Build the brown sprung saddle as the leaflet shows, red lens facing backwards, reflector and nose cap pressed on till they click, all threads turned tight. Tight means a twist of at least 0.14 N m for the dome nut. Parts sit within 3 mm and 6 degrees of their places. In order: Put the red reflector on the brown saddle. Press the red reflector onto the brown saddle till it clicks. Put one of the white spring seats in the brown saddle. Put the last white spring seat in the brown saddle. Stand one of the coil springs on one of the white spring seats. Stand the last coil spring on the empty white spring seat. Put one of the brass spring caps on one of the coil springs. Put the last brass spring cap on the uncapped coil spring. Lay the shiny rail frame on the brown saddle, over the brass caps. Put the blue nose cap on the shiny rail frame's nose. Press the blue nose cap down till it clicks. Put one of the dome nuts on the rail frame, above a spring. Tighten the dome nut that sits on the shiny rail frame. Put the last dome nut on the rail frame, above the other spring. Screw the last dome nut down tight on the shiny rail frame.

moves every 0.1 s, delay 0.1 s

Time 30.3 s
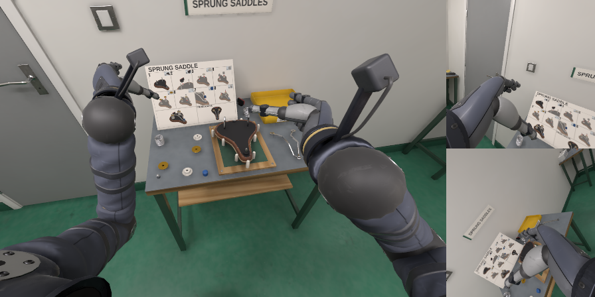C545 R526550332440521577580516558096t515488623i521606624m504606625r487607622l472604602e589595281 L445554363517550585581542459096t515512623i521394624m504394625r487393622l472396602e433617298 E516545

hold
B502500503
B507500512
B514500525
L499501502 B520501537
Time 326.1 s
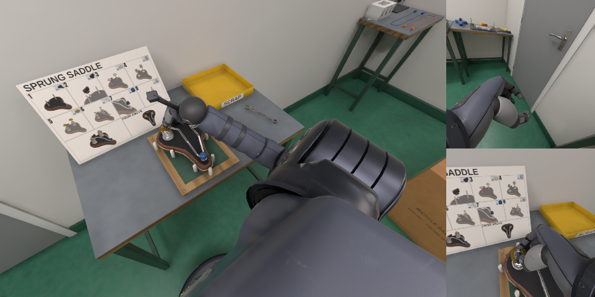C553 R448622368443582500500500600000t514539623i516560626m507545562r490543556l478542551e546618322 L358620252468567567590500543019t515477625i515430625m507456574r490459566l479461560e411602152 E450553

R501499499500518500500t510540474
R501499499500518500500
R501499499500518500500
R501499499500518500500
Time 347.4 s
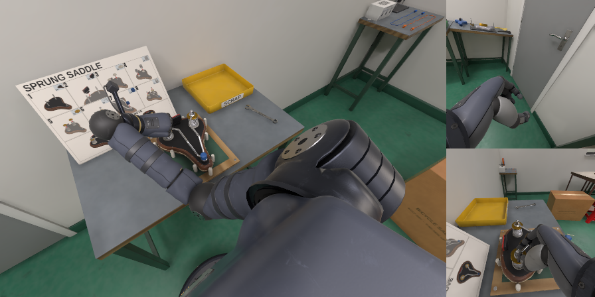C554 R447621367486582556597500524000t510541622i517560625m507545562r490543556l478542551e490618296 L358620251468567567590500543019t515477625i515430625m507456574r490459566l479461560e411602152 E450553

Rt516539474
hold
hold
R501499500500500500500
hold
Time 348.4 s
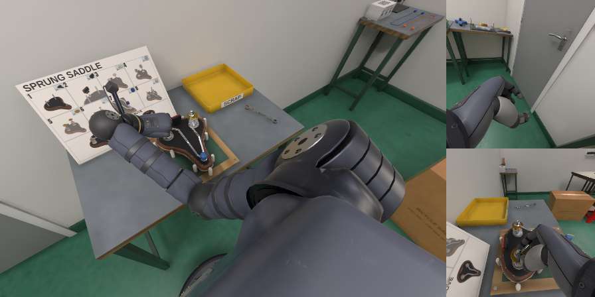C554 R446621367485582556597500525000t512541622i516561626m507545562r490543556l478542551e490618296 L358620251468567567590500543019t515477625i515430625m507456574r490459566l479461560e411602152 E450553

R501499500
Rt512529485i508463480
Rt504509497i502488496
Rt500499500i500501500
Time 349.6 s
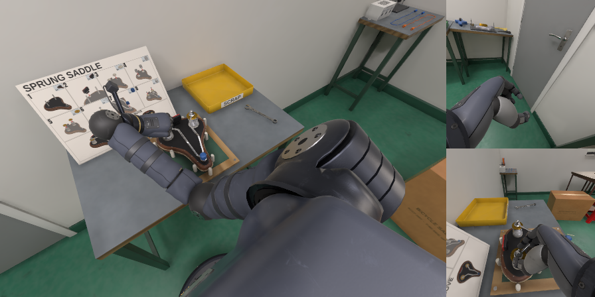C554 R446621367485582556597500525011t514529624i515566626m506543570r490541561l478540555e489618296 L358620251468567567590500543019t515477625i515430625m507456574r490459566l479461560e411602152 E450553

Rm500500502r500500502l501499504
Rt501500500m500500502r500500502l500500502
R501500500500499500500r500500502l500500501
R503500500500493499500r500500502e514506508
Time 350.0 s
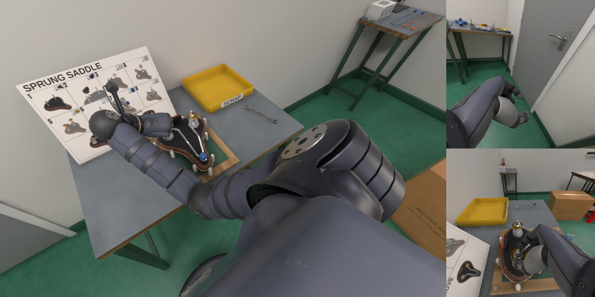C554 R446621367485582556597500525011t515528624i515566626m506543573r490540564l479539559e490618296 L358620251468567567590500543019t515477625i515430625m507456574r490459566l479461560e411602152 E450553

R505500501500486499500m500501501r500500502e528511517
R505500501500482500500e532511517
R503499501500481500500e528510509
R501499501500481500500
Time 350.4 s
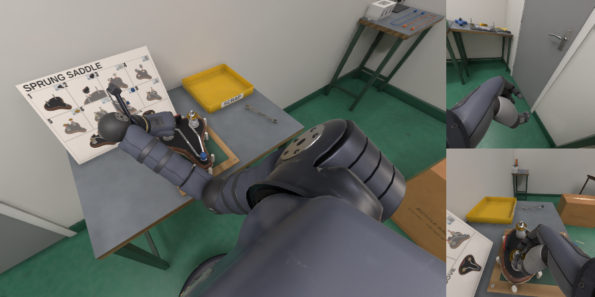C554 R447621367475582552590500545011t515528624i515566626m506543574r490540566l479539559e501622302 L358620251468567567590500543019t515477625i515430625m507456574r490459566l479461560e411602152 E450553

R501499501500481500500
R502499501500482500500
R502499502500482500500
R502499502500481500500e525504507
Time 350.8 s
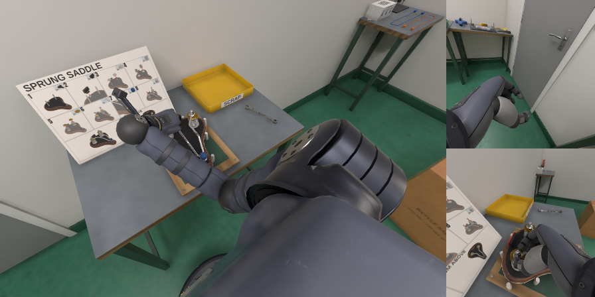C553 R447621368462582542574500568011t515528624i515566626m506544574r490540566l479539559e511625303 L358620252468567567590500543019t515477625i515430625m507456574r490459566l479461560e411602152 E450553

R502499502500481500500
R501500502500482500500e528501512
R501500502500482500500
R501500501500481500500e528499512
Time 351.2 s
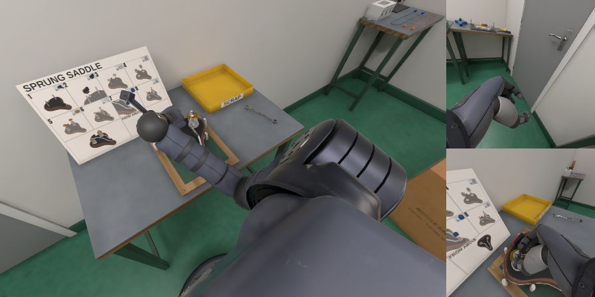C553 R447621368452582530552499585011t515528624i515566626m506544574r490540566l479539559e523626308 L358620251468567567590500543019t515477625i515430625m507456574r490459566l479461560e411602152 E450553

R501501501500481501500
R501501502500481500500
R501500503500481500500
R501501502500482500500
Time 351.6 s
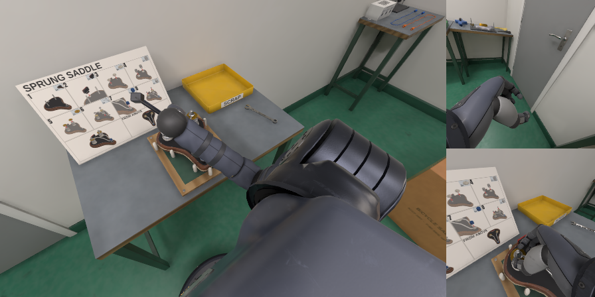C553 R447621368445582515526499597011t515528624i515566626m506544574r490540566l479539559e533624312 L358620251468567567590500543019t515477625i515430625m507456574r490459566l479461560e411602152 E450553

R501501502500482500500
R501500502500483500500e522491513
R501500502500486501500
R500500501500492501500
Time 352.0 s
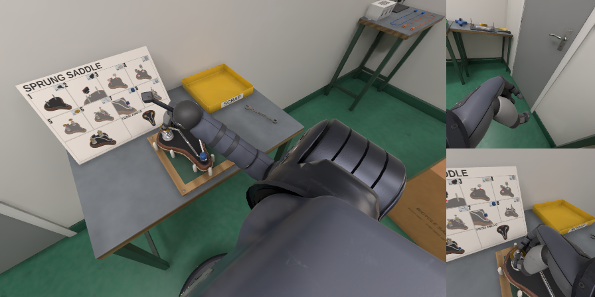C554 R448622368443582500500499600011t515528624i515566626m506544574r490540566l479539559e542621317 L358620251468567567590500543019t515477625i515430625m507456574r490459566l479461560e411602152 E450553

hold
hold
Ri500498500
R501500500t500504500i501494500
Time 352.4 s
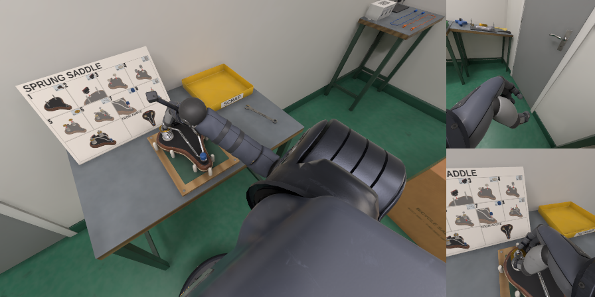C553 R448622368442582498495499600011t515528624i515566626m506544574r490540566l479539559e543621318 L358620251468567567590500543019t515477625i515430625m507456574r490459566l479461560e411602152 E450553

Ri501494500
Ri501493500
Rt500503500i500497499
Rt500503500i500499499
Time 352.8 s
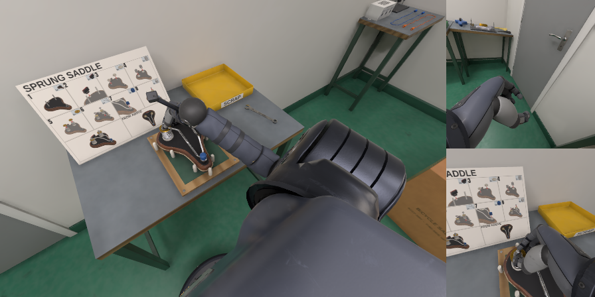C554 R448622368442582498495499600005t515532624i516560626m506544574r490540566l479539559e543621317 L358620251468567567590500543019t515477625i515430625m507456574r490459566l479461560e411602152 E450553

Rt500503500
Rt500504500
hold
Rt500499500
Rt502519493i504479492m500500498r500500499l500500499
Rt505536481i508463480m500500497r500500497l500500497
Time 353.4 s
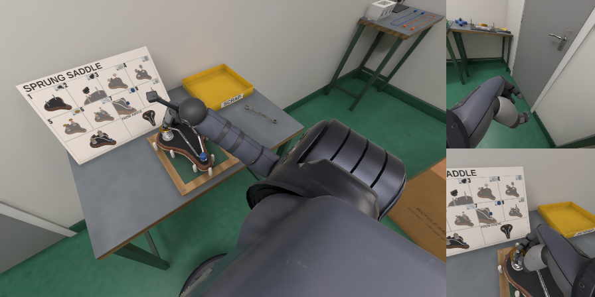C554 R448622368442582498495499600001t515536624i516560625m506544574r490540566l479539559e543621317 L358620251468567567590500543019t515477625i515430625m507456574r490459566l479461560e411602152 E450553

Rt507545471i510455469m500500497l501500497
R500500499500504500500i509457469m500500497r500500497
R500500499500511499500t507544471i510456469m500500497r500500497l501501498
R500500499500515499500m500500497l501501498
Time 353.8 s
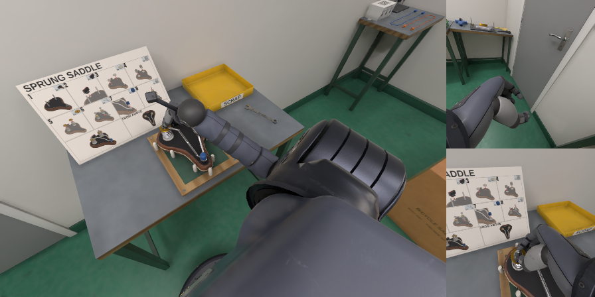C553 R447622368443582502503499600000t514539623i516559625m507544570r490540562l479540556e540622316 L358620252468567567590500543019t515477625i515430625m507456574r490459566l479461560e411602152 E450553

R500500499500516500500m500500497r500500497l500500498
R501500500500517500500t509542473i510454468m500500497l500500498
R501500500500517500500t510541473m500500497r500501497l500500498e480505492
R501500500500517500500
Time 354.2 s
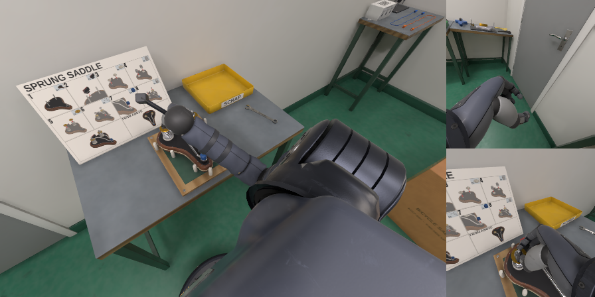C553 R447622368445582516527499596000t512540622i517560625m507544566r490540559l479540553e532625311 L358620252468567567590500543019t515477625i515430625m507456574r490459566l479461560e411602152 E450553

R501500500500517500500m500500497r500501498l500501498
R502501500500517500500
R502501499500517500500
R502501500500517499500t514539475i510453467m500501499r499501499l500501499
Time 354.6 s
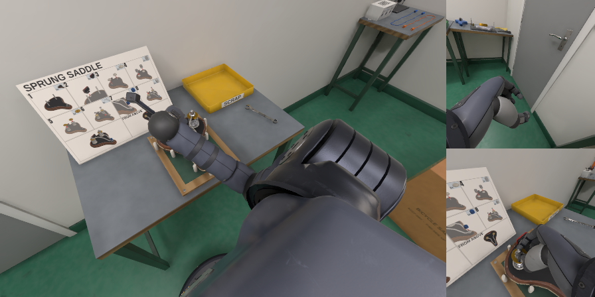C553 R447621368450582529550500587000t509542621i517561625m507544564r490541557l478541551e523626307 L358620252468567567590500543019t515477625i515430625m507456574r490459566l479461560e411602152 E450553

R502501500500518499500e480498496
R503501499500518500500
R503501499500517500500t518538475r500501499
R504501499500513499500i509454468
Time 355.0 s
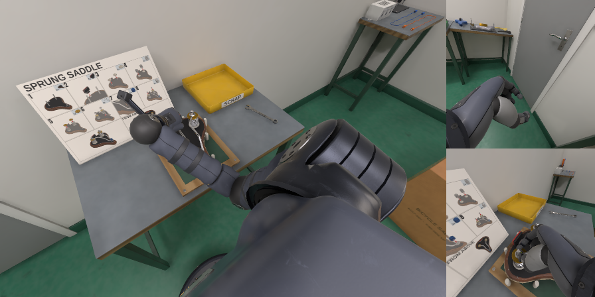C554 R447621368458582540569500572000t508542621i517560625m507545563r490542556l478542551e514625305 L358620251468567567590500543019t515477625i515430625m507456574r490459566l479461560e411602152 E450553

hold
hold
hold
Rt520538475i510454468
hold
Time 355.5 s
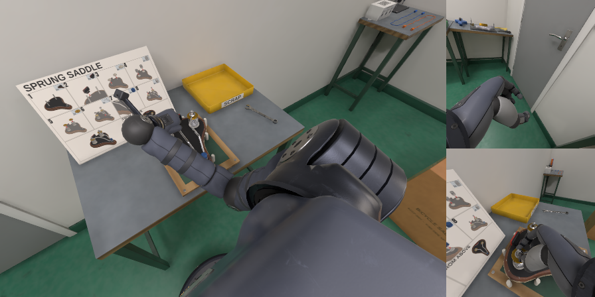C554 R447621367460582542573500569000t508543621i518561625m507545563r490543556l478542551e512625304 L358620251468567567590500543019t515477625i515430625m507456574r490459566l479461560e411602152 E450553

hold
R501499500500500500500
hold
Rt518538475i512453467
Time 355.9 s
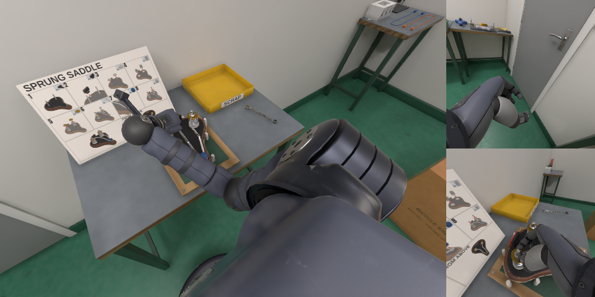C554 R446621367460582542573500569000t511542621i517561625m507545563r490543556l478542551e511625304 L358620251468567567590500543019t515477625i515430625m507456574r490459566l479461560e411602152 E450553

hold
R500500500
hold
R501499500
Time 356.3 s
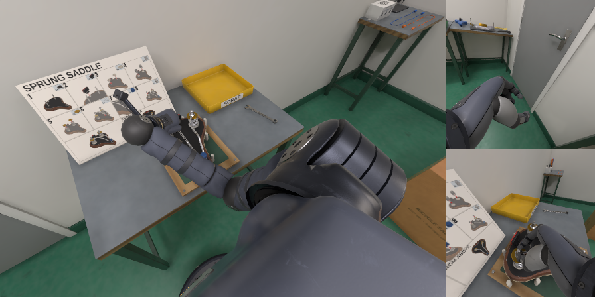C554 R446622367460582542573500569000t512542622i516562625m507545563r490543556l478542551e511625304 L358620251468567567590500543019t515477625i515430625m507456574r490459566l479461560e411602152 E450553

hold
Rt517535479i510456472
Rt509517493i504477491
Rt500499500i500501500
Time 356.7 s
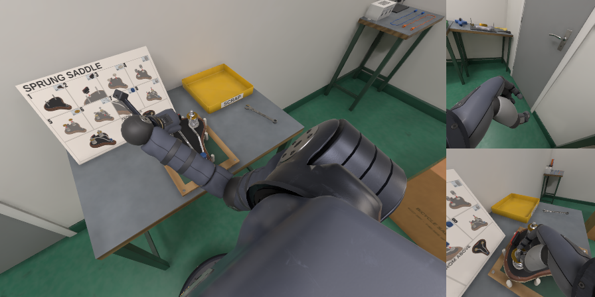C554 R446622367460582542572500569000t512541622i518561625m507545563r490543556l478542551e511625304 L358620251468567567590500543019t515477625i515430625m507456574r490459566l479461560e411602152 E450553

Rt500499500i499503500
Rt499498500i498504500
Rt500497500i498503500
Rt502492501i499504500m500499504r500498502l500499501
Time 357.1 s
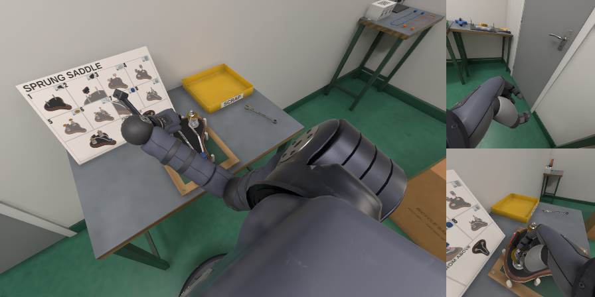C553 R446621367460582542573500569002t511538622i517565626m507545563r490543556l478542551e511625305 L358620251468567567590500543019t515477625i515430625m507456574r490459566l479461560e411602152 E450553

Rt503491502i498502500m500498507r500498506l501498505
Ri499499500m500498508r500499505l500498504
Rt502496501m500500506r500500503l501499506
Rm500501504r500500505
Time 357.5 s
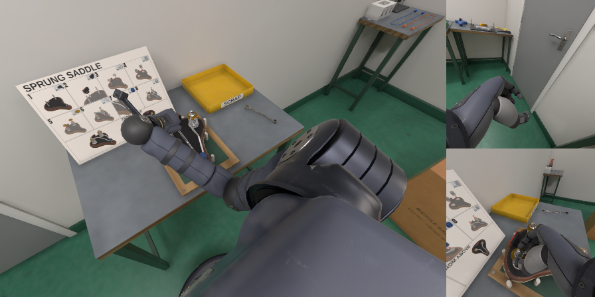C554 R446621367460582542573500569010t514529624i515566626m507543571r490541561l478540555e511625305 L358620251468567567590500543019t515477625i515430625m507456574r490459566l479461560e411602152 E450553

Rm500500502l501499504
Rm499500502l500500502
Rr500500502l500500501
R502500500500496500500
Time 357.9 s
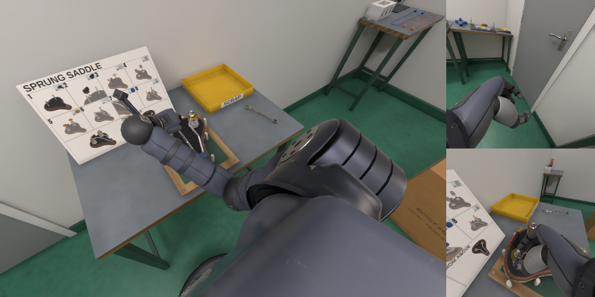C554 R446621367460582542573500569011t514529624i515566626m506543574r490541565l479539559e511625305 L358620251468567567590500543019t515477625i515430625m507456574r490459566l479461560e411602152 E450553

R504500501500490499500
R505499502500486500500
R503498503500484500500
R502499502501484500500
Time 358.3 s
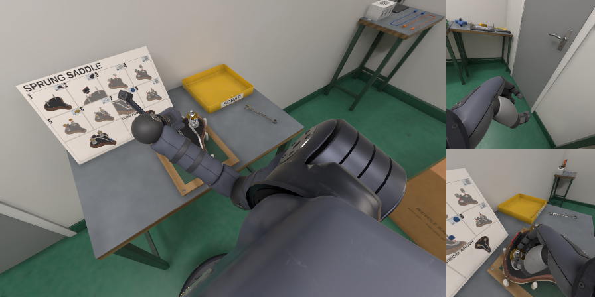C554 R447621368454582534559500581011t514529624i515566626m506543574r490540566l479539559e518626306 L358620251468567567590500543019t515477625i515430625m507456574r490459566l479461560e411602152 E450553

R501500501500484500500
R501501501500485500500
R501501502500486500500e520499509
R501502501500491500500
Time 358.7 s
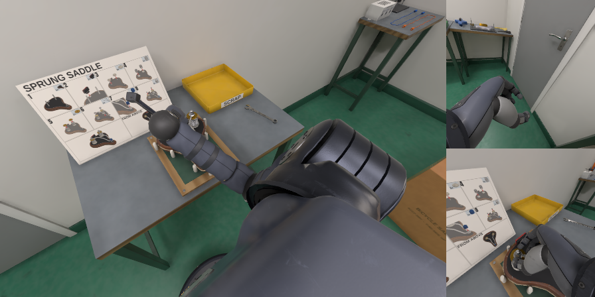C553 R447621368447582523539499592011t514529624i515566626m506543574r490540566l479539559e527626309 L358620251468567567590500543019t515477625i515430625m507456574r490459566l479461560e411602152 E450553

hold
R500500500
Rt500501500i500497499
Rt501504500i501494499
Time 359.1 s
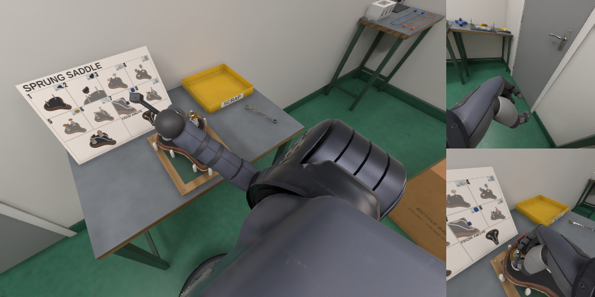C553 R448621368447582521536499593011t514529624i515565626m506543574r490540566l479539559e528626310 L358620251468567567590500543019t515477625i515430625m507456574r490459566l479461560e411602152 E450553

Ri500494500
Rt500504500
Rt500503500i500496500
Rt500503500i500499500
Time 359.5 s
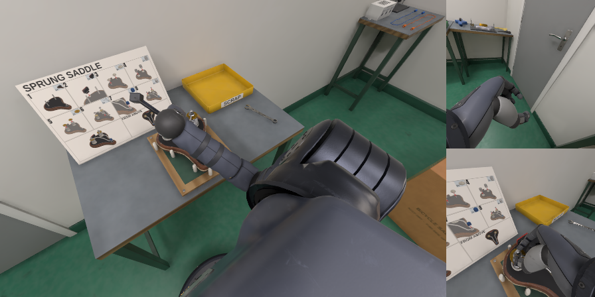C554 R448621368447582521536499593003t515534624i515560626m506543574r490540566l479539559e528626309 L358620251468567567590500543019t515477625i515430625m507456574r490459566l479461560e411602152 E450553

Rt500503500
Rt500504500
Rt501512496i502485495m500500499r500500499
Rt504529486i507467484m500500497r500500497l500500498
Rt507543473i511455469
R500500499500504500500t507544471i511455467m500500497r500500497l501500497
R499499498500511500500t507545471i511455467m500500497r500500497
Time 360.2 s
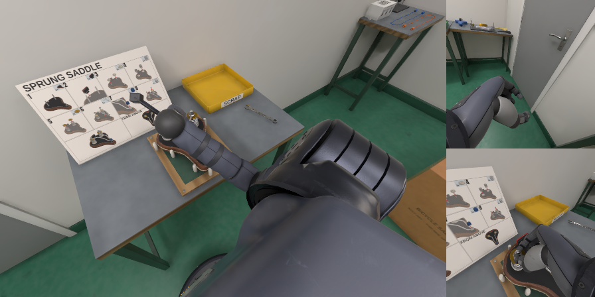C554 R447622368447582522538499592000t515538623i516558625m506544571r490540563l479539557e527626309 L358620251468567567590500543019t515477625i515430625m507456574r490459566l479461560e411602152 E450553

R499499499500515500500t507544472i511454467l501501498
R500499499500516500500t507542473i511453466m500500497r500500497l500501498
R500500499500516500500m500500497l500500498
R501500500500516500500t509541473i511452466r500501497l500500498 L501499501
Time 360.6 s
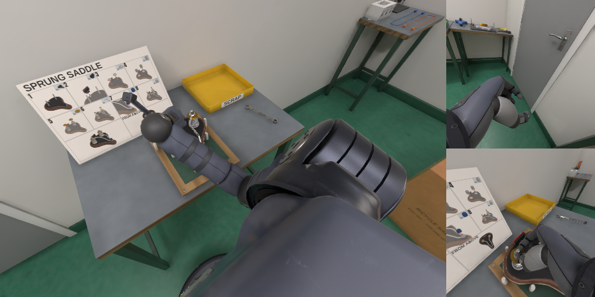C553 R447622368454582534558499581000t512540622i516560625m506544568r490540560l479540554e518626306 L358620251468567567590500543019t515477625i515430625m507456574r490459566l479461560e411602152 E450553

R501500500500516500500t511541474m500500497l500501498e481496497
R501500500500517500500
R501500500500517500500m500500497r500501498l500501498
R501500500500516500500
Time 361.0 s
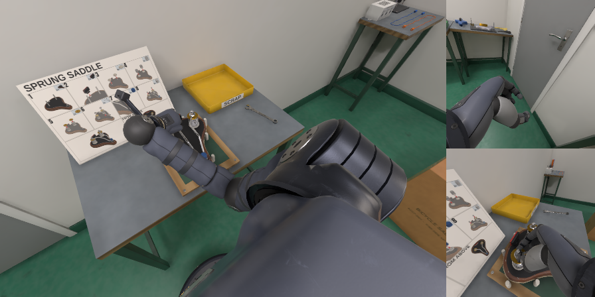C553 R447622368463582544576500565000t510541622i517560625m506544565r490541558l478541552e510624304 L358620252468567567590500543019t515477625i515430625m507456574r490459566l479461560e411602152 E450553

R502500499500516500500
R502500499500517500500t516539474i511452465m500501499r499501499
R502501499500517499500
R502501499500517499500
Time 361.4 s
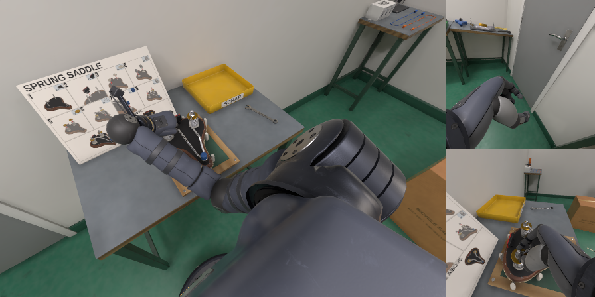C554 R447621368474582551589500546000t507542621i517560626m506545563r490542556l478541551e501622302 L358620252468567567590500543019t515477625i515430625m507456574r490459566l479461560e411602152 E450553

R503501499500512499500i510453467
R502502500t519538476i511452466
Rt511527482i508465475
Rt505483508i497513505m500499503r500500502l500499502
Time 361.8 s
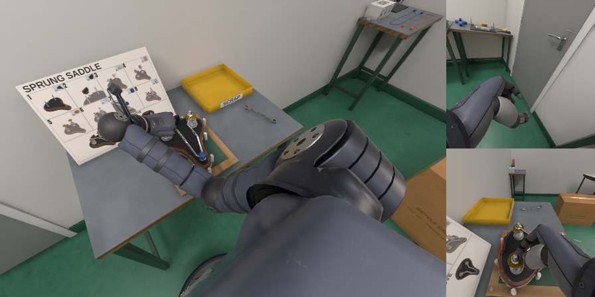C554 R448621368480582554594499535000t510554616i519544620m506545563r490543556l478541551e496620302 L358620252468567567590500543019t515477625i515430625m507456574r490459566l479461560e410602152 E450553

R493502499t505488508i497516506m500498512r500498510l501498509 L497502499
Rt506490507l501498508
Rt508496503i500502501m500500507r500499506l501499505 L499501500
R499503503t508497502i501494499m500501500 L500500502
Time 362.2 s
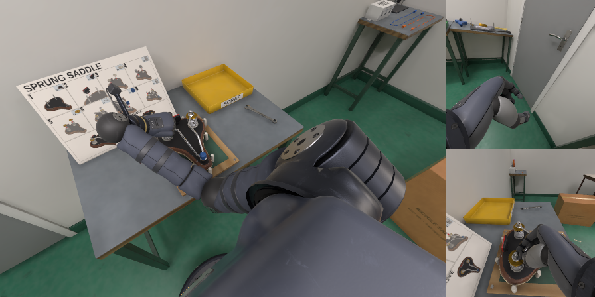C553 R447621367480582554594499535000t508550620i516557625m506543573r490541565l479539559e497620302 L358620252468567567590500543019t515477625i515430625m507456574r490459566l479461560e411602152 E450553

Rt508498501i501491497r500500498l500500498
Rt508500501i501492498m500500498
Rt507502500i501492497m500500498r500500498
R499501501500500500500i501491497l500501499
Rt507503499i501490496r500500499
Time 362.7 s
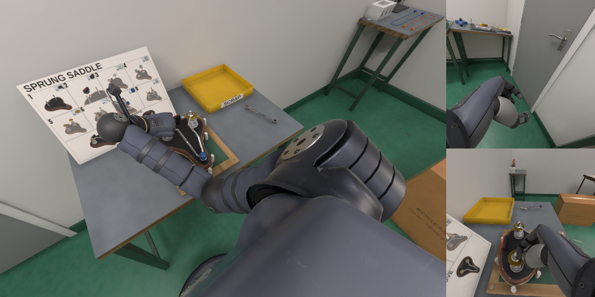C553 R448621367480582554594499535000t509550620i517553624m506544571r490540563l478539557e497620302 L358620252468567567590500543019t515477625i515430625m507456574r490459566l479461560e410602153 E450553

Rt506503499i502490496m500500499l501500499
Rt506505499i502489496r500500499l501500499
Rt506505498i502489495m500500499
R499500500500500500500t506507498i502488495r500501499
Rt506508497i502486494m500500499l500500499
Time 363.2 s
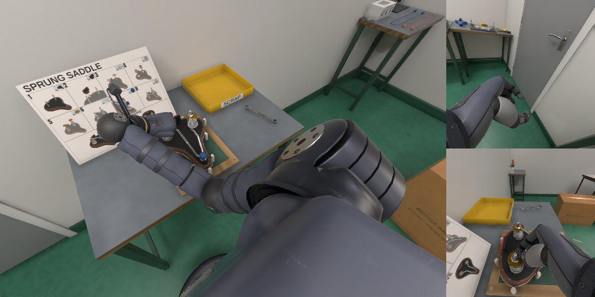C554 R448621367481582555594499534000t510551620i517550624m506544570r490541562l479540556e496620301 L358620252468567567590500543019t515477625i515430625m507456574r490459566l479461560e411602152 E450553

Rt507509497i502486494
Rt508510496i503485493m500500498r500500499
Ri503486493m500499499
Rt508500500i501495497m500499501r500500501l501500501
Rt507485504i499508501m500499504r500500502l500500502
Rt507477504i499516503m500499504r500501503
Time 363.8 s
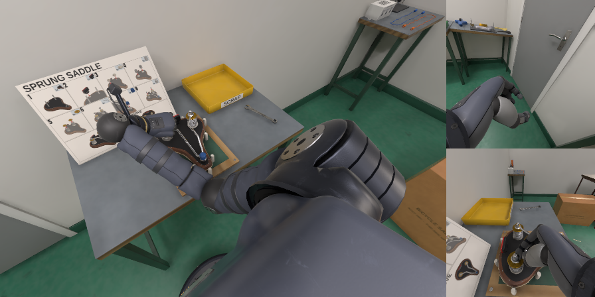C554 R448621367481582555594499534000t508549620i517551623m506544571r490541562l479540556e496620301 L358620252468567567590500543019t515477625i515430625m507456574r490459566l479461560e411602152 E450553

Rt507478504i499516503r500500502l500500502
Rt506479504m500500502r500500502l500500502
Rt508481503
Rt504492501i499501500r500500502
